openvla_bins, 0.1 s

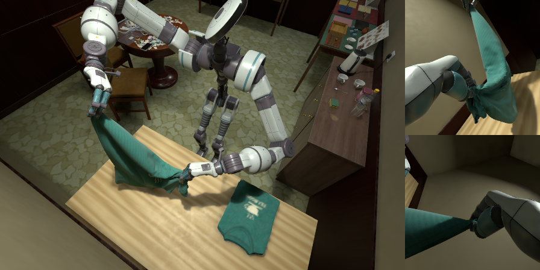R -399 -80 691, -28 96 2, 67 21 -71, 0, tips 19 53 150, 27 70 154, 6 67 153. L -87 214 929, -63 55 55, 74 21 64, 0, tips 12 -51 152, 31 -59 153, 8 -69 157. Base. Camera 2012, 5 -56 -83

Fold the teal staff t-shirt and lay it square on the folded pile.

129 127 125 130 125 128 0 128 128 128 128 128 128 128 128 128 127 128 130 128 128 128 0 128 128 128 128 128 128 128 128 128 128 128 128
